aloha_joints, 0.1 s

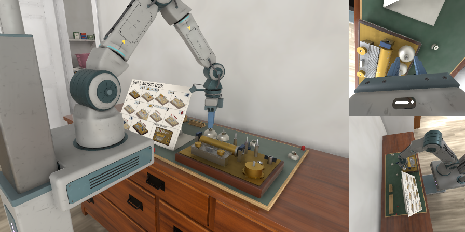R joints -1 36 -23 113 24 35 29, 510 -132 139, 1 1 -100, 91 41 1, 38. Torso joints 611. Base. Camera -273 -589 462, 72 62 -31, 65 -76 0
[-0.026, 0.628, -0.397, 1.968, 0.420, 0.617, 0.503, 0.34, 0.611, 0.000, 0.000, 0.000]

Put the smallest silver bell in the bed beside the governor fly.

[-0.047, 0.605, -0.424, 1.920, 0.390, 0.690, 0.537, 0.34, 0.611, 0.000, 0.000, 0.000]
